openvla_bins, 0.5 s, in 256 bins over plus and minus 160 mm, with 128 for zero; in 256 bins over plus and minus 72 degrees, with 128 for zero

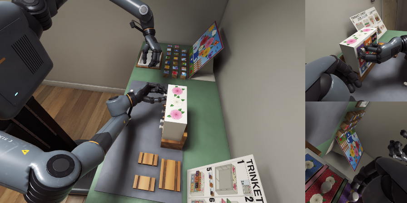R 49 -29 700, 99 12 -4, 11 -76 64, 25, tips 17 26 123, 25 68 125, 6 67 125, -13 40 66. L -24 -206 790, -30 81 50, -73 -54 43, 25, tips 17 -26 123, 25 -67 125, 6 -67 124, -13 -40 66. Base. Camera 719, 2 -64 -77

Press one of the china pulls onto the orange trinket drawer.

63 117 118 134 109 147 80 128 127 128 128 129 128 128 129 128 128 128 128 128 128 128 128 128 128 67 128 128 128 128 128 128 128 128 128 128 128 128 128 128 128
